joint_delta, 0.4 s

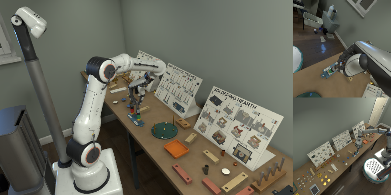R joints -34 22 90 11 95 -140, 409 408 168, -4 2 -100, -69 72 4, 10, tips 21 51 177, 34 83 178, 9 83 177, -15 61 79, -31 60 72. Torso joints 457. Base. Camera 153 -734 827, 24 85 -48, 95 -30 -7

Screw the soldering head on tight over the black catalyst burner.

R493345700667145895490t500508497i498497499m500496499r500500499l501499501 B500500500
